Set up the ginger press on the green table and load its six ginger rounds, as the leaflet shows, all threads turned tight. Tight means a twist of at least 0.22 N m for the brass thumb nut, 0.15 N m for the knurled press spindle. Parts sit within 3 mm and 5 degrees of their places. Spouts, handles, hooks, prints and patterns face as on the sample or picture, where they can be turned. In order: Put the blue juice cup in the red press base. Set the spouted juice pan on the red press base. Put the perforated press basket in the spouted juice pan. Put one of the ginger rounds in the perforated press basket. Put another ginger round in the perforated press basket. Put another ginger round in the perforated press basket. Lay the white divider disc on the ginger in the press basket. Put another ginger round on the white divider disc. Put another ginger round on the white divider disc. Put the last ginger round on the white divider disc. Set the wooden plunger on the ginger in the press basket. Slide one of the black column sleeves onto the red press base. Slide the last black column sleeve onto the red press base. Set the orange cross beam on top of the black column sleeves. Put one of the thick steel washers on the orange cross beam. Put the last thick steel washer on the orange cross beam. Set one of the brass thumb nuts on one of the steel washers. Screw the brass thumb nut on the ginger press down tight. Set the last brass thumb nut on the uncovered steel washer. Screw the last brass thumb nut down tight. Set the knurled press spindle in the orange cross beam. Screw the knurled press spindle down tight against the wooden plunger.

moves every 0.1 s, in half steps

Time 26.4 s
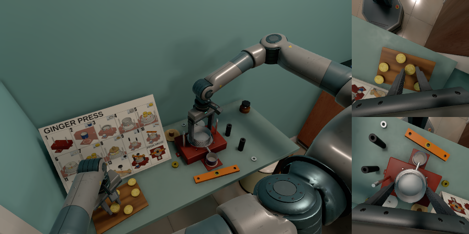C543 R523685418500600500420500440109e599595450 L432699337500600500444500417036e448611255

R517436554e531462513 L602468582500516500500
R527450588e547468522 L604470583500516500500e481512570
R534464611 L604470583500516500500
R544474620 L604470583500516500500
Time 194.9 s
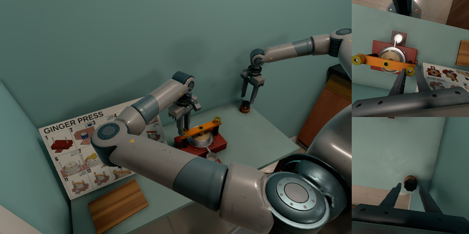C543 R598689485500600500457500590063e676596460 L502671408500600500423500437030e454605338

L502498495500628500500
L502498495500628500500
L502498495500622500500
L502498495500584500500
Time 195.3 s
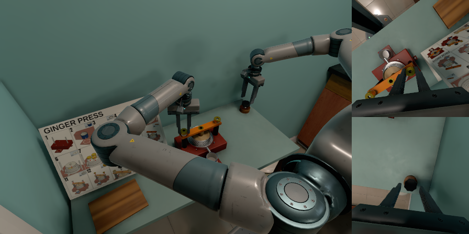C543 R598690485500600500457500590063e676596460 L502671408500600500400500509030e454605338

L502498495500542500500
hold
hold
hold
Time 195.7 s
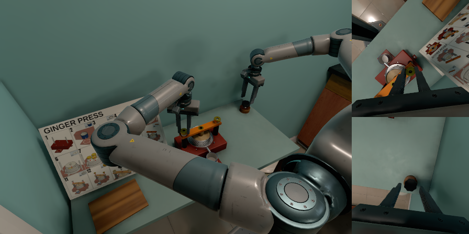C543 R598690485500600500457500590063e676596460 L502671408500600500402500520030e454605338

L500498496500454500510e501494504
L500498496500410500500
L499498496500378500500
L499498496499372498500
